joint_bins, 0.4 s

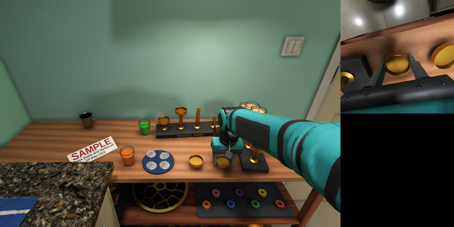R joints 1 -5 119 0 60 4, 598 -7 22, 9 -1 -100, 8 100 0, 59. Base. Camera 46 242 609, 85 -5 -53, -8 -100 -2

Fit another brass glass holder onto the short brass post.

129 132 108 128 144 126 104 128 128 128
